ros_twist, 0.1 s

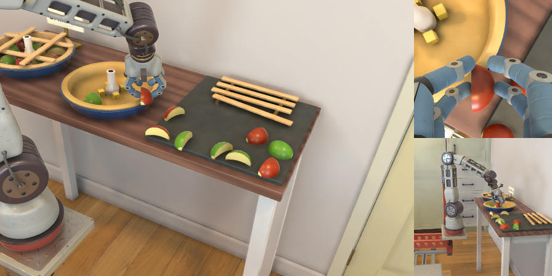R 689 -127 91, 40 19 -90, 53 -85 5, 13, tips 19 -16 146, 18 13 145, -18 21 147, -18 -21 147. Base. Camera -177 -669 683, 75 30 -60, 42 -91 7

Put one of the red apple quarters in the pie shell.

twist: {linear: {x: -0.057, y: 0.229, z: -0.013}, angular: {x: 0.00, y: 0.00, z: 0.00}}
gripper: {position: 0.013}
thumb: {thumb_x: 0.000, thumb_y: 0.000, thumb_z: 0.000}
index: {index_x: 0.000, index_y: 0.000, index_z: 0.000}
middle: {middle_x: 0.000, middle_y: 0.000, middle_z: 0.000}
ring: {ring_x: 0.000, ring_y: 0.000, ring_z: 0.000}
cmd_vel: {linear: {x: 0.000, y: 0.000}, angular: {z: 0.00}}
